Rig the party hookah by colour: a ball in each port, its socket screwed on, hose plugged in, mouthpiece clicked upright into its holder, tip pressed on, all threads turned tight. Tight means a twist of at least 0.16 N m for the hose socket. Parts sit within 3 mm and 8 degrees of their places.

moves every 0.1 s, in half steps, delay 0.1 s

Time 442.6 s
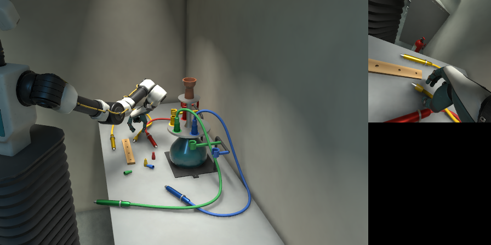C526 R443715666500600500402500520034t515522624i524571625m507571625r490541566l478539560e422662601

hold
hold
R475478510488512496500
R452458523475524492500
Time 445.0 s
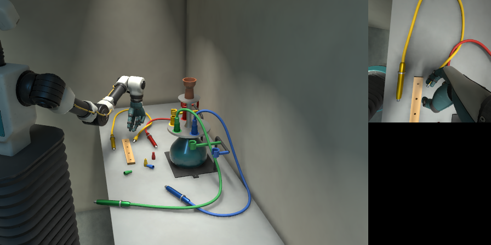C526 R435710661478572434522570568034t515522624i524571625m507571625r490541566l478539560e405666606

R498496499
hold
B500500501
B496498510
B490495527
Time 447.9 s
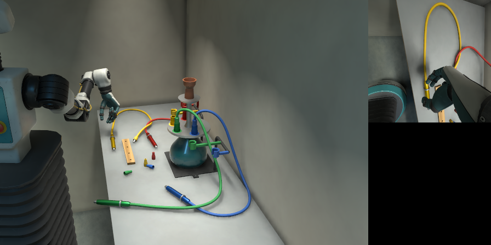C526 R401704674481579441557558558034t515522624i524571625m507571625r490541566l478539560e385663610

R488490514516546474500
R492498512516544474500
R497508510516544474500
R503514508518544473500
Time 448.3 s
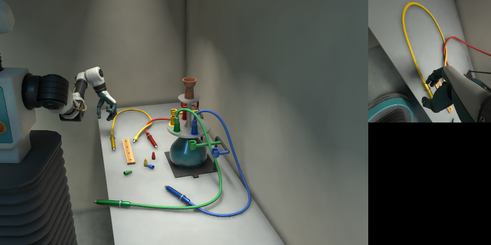C526 R399703678479588457583539540034t515522624i524571625m507571625r490541566l478539560e380663609

R506522505520544474500
R509528505522542475500
R512530504526542475500
R512528502529540474500
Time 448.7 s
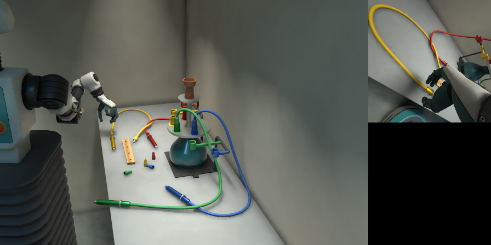C526 R401709680486596476597518515034t515522624i524571625m507571625r490541566l478539560e377665608

R512524504531536475500
R510520503527530478500
R504510500518520487500
R501502498507508495500
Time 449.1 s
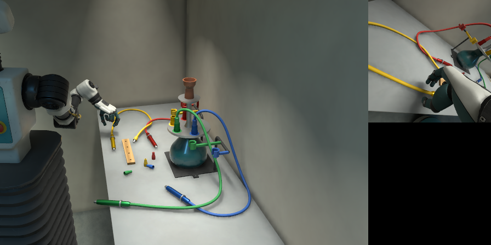C526 R404715682499600498600501493034t515522624i524571625m507571625r490541566l478539560e375669604

hold
hold
hold
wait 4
R501490503491484509500
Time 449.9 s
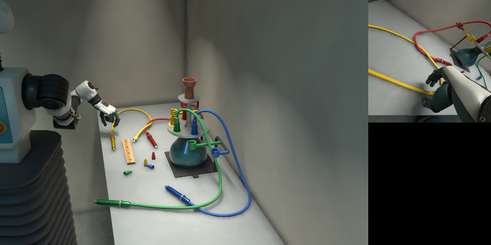C526 R405715682500600500600500491034t515522624i524571625m507571625r490541566l478539560e374669604

R502484505481470519500
R501478507478462525500
R497478505478458525500
R499474506481456524500
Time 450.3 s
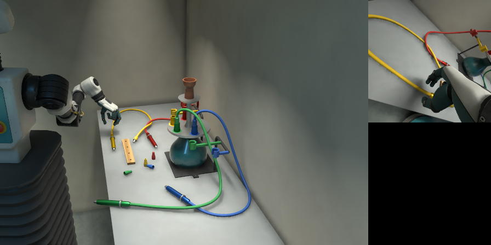C526 R404713683488598486598514512034t515522624i524571625m507571625r490541566l478539560e377667606

R496472507484456526500
R496470507487454525500
R498468508488452523500
R499466506491452522500
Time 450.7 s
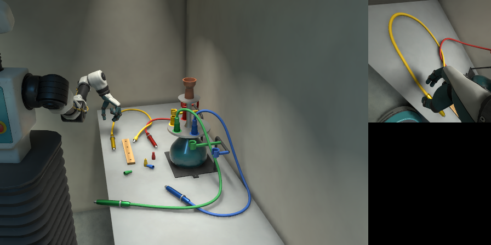C526 R404707684478592469585534540034t515522624i524571625m507571625r490541566l478539560e382664609

R499462506493452521500
R497462505496452521500
R499460506499450520500
R499460506500450518500
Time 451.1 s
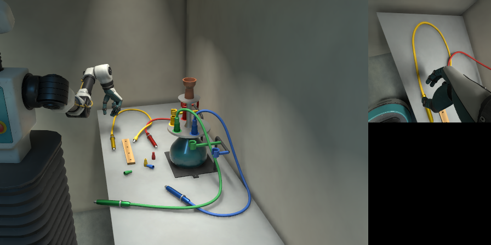C526 R404700685478587457560547564034t515522624i524571625m507571625r490541566l478539560e386660612

R501458507502450517500
R501458507505450516500
R501456507507450517500
R502458505508450515500
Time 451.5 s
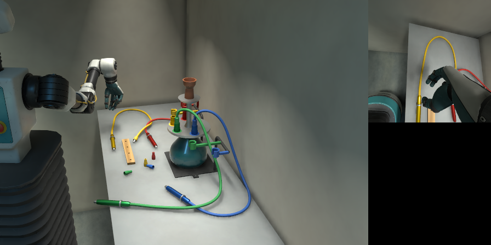C526 R404692687484586451527551582034t515522624i524571625m507571625r490541566l478539560e390656614

R504460505510450512500
R510468503512448511500
R516478499514450512500
R529500492516450513500
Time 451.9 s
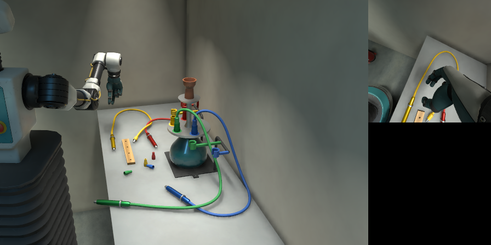C526 R407685689494588454490546588034t515522624i524571625m507571625r490541566l478539560e394652616

R543522486516452513500
R557548477515458510500
R566564469516462508500
R570572460519462507500
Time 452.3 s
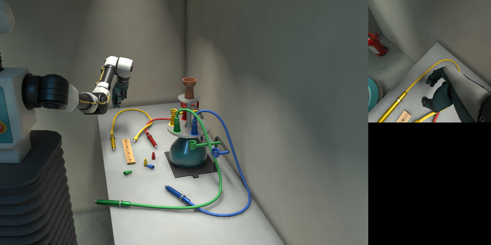C526 R417692686501593463458534584034t515522624i524571625m507571625r490541566l478539560e404656612

R572568456522462505500
R572564452523462503500
R572560447524462501500
R567550449523464499500
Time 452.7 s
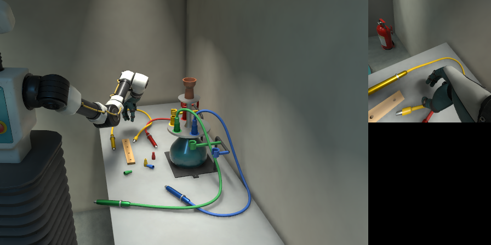C526 R433707678506598479434520573034t515522624i524571625m507571625r490541566l478539560e417665601

R556538457521470498500
R531518475514482498500
hold
hold
